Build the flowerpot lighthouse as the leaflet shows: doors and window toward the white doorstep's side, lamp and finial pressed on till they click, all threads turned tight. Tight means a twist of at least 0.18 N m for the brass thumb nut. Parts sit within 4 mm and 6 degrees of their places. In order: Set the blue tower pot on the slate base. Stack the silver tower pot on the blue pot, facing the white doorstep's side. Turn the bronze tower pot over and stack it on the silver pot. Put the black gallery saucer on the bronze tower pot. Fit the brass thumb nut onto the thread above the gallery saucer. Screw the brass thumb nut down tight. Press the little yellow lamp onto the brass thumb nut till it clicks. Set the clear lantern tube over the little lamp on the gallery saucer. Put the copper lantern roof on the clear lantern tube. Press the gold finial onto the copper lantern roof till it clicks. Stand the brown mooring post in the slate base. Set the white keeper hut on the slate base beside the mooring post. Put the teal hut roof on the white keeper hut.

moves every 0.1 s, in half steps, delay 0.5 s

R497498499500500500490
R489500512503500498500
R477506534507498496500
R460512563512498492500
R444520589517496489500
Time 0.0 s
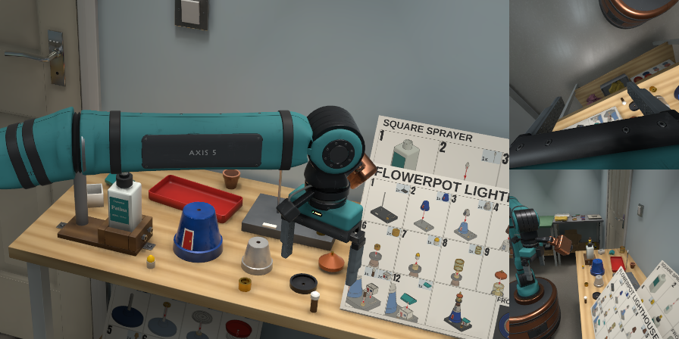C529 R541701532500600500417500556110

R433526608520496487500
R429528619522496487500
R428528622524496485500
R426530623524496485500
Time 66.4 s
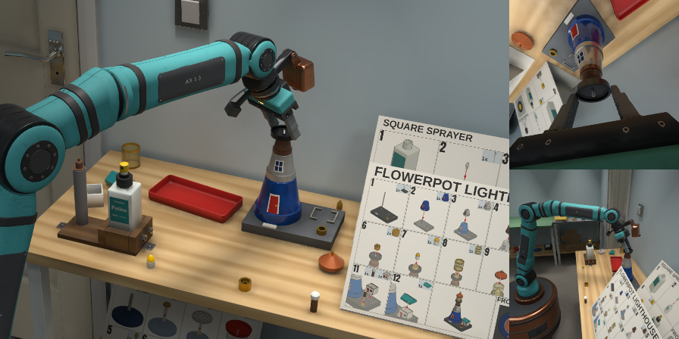C529 R531708668537587533433500574069

R485454487499500499481
R475432471
R469430453497498503500
R467464424492498509500
R466506398487496515500
R465546381484496518500
R467570377482494519500
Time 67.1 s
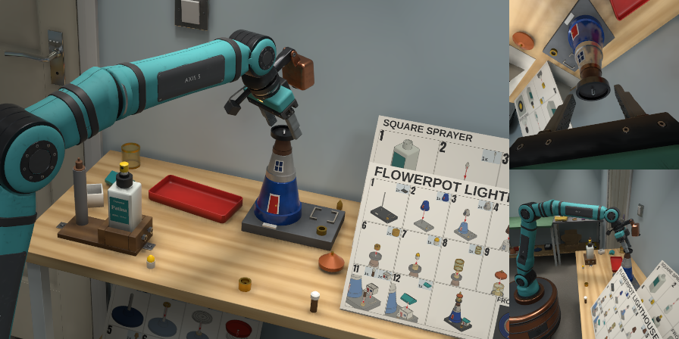C529 R530704667537587533433501574051

R468584376481494520500
R468592380481494520500
R469598383479494521500
R470600385479494521500
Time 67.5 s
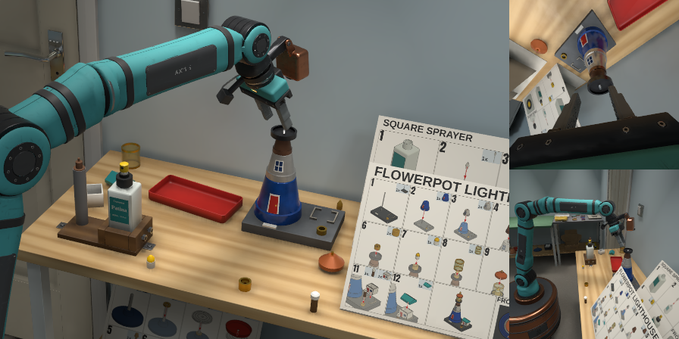C529 R525700655532590529432501573050

R471604391479494521500
R472608393480496519500
R473610396480496519500
R473612399480496519500
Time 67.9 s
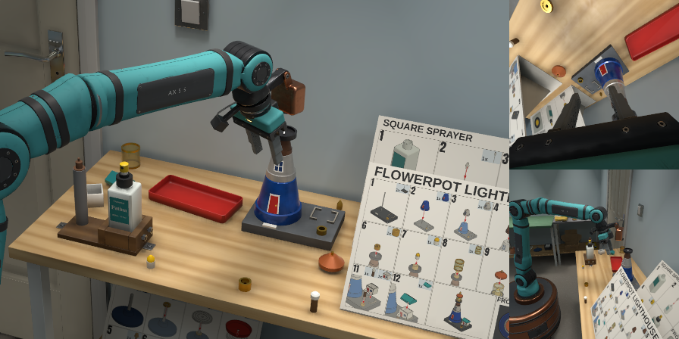C529 R520714636522595521429500571050

R476614413481494518500
R480612428485496514500
R485600451490496509500
R490580471
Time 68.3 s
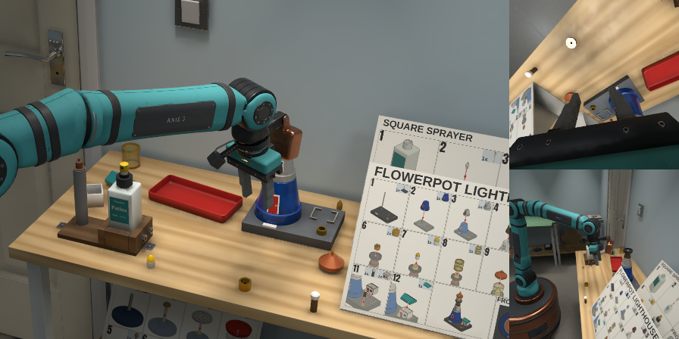C529 R516731619510599511427500568050

R494550487
hold
R497508497
hold
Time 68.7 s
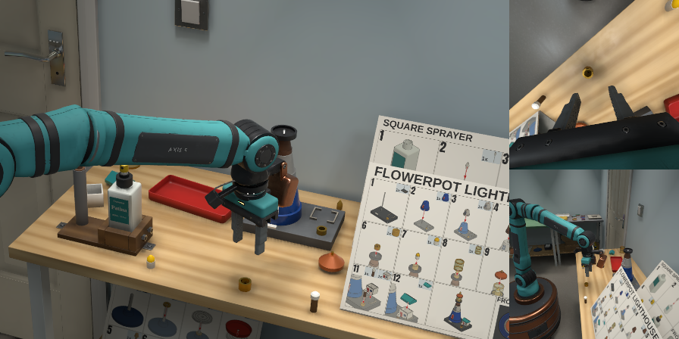C529 R513749605501600502425499566050

hold
hold
R500514500
R500530500
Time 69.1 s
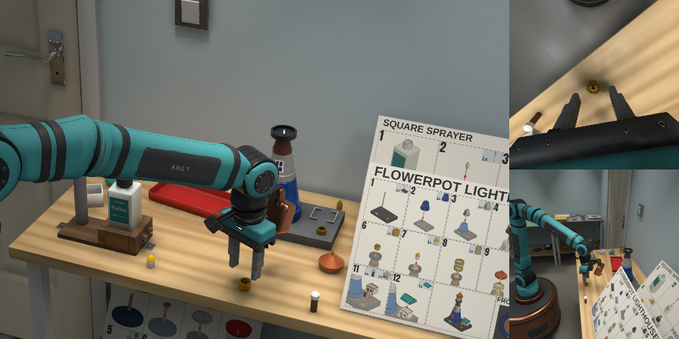C529 R512757603500600500425499566050

R500540500
R500538500500500500492
R497526500
R497514500
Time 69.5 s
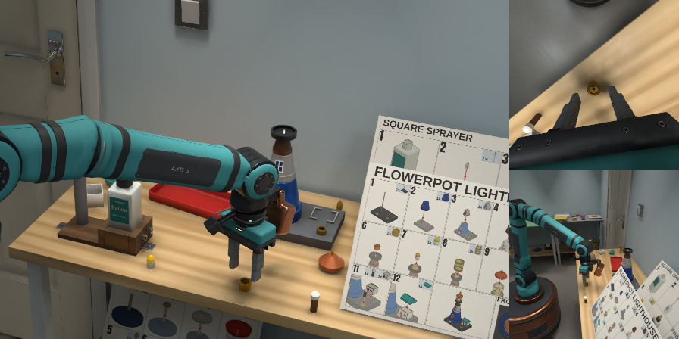C529 R512758603500600500425500566050

hold
hold
R499498498499500498460
R499498498499500498460
